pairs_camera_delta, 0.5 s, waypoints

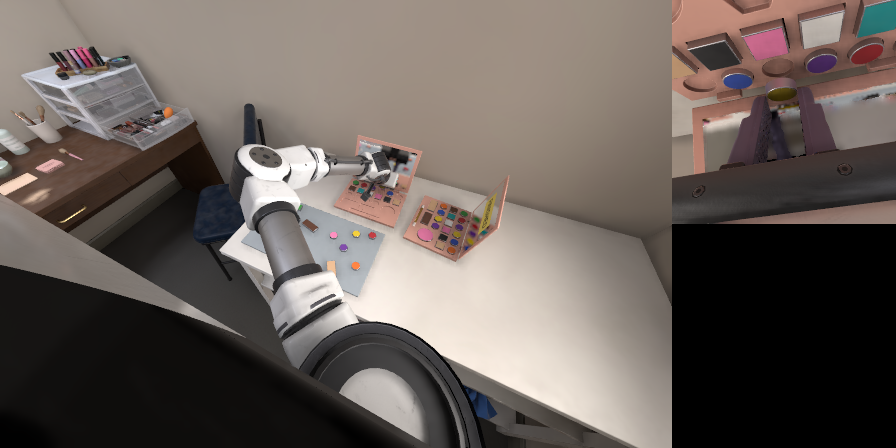R 178 -153 854, 28 6 96, -90 -33 28, 25. Base. Camera 622, 0 -62 -78

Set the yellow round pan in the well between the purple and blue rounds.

position x=-1 y=+9 z=+8 rotation rx=+0.1 ry=-0.3 rz=+0.5 grip=-5 | base forward=+0 left=+0 turn_left=+0.0
